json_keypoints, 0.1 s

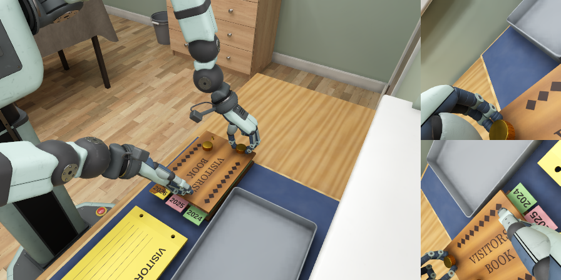R 436 179 145, 18 98 -3, 33 -9 -94, 25, tips 47 87 62, 22 121 81, 3 128 82, -15 121 82. L 490 341 70, 0 -1 -100, -98 -21 0, 23, tips 13 -22 105, 20 -58 105, 6 -57 105, -9 -34 55. Base. Camera 717 -154 595, -40 61 -68, 84 55 1
{"right": {"points": [413.4, 61.3, 148.1, 428.1, 181.2, 166.1, 443.0, 177.2, 123.5], "thumb": [46.5, 87.0, 62.1], "index": [22.1, 121.4, 80.7], "middle": [3.5, 128.4, 82.2], "ring": [-14.6, 121.4, 82.0]}, "left": {"points": [490.0, 342.5, 189.9, 469.2, 336.4, 69.9, 511.4, 345.7, 69.9], "thumb": [12.7, -21.8, 104.9], "index": [19.8, -58.3, 105.4], "middle": [5.5, -57.0, 105.3], "ring": [-8.7, -33.9, 55.0]}, "base": [0.0, 0.0, 0.000]}

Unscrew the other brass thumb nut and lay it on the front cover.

{"right": {"points": [412.6, 60.5, 145.6, 427.0, 180.6, 164.3, 442.4, 176.2, 118.8], "thumb": [46.6, 87.1, 62.0], "index": [22.2, 122.5, 79.9], "middle": [-0.5, 134.4, 76.2], "ring": [-14.6, 121.1, 82.1]}, "left": {"points": [489.2, 342.2, 189.2, 476.0, 337.7, 69.2, 502.9, 343.8, 69.2], "thumb": [12.7, -26.3, 103.4], "index": [19.7, -56.0, 105.2], "middle": [5.5, -54.8, 105.2], "ring": [-8.7, -34.0, 54.5]}}
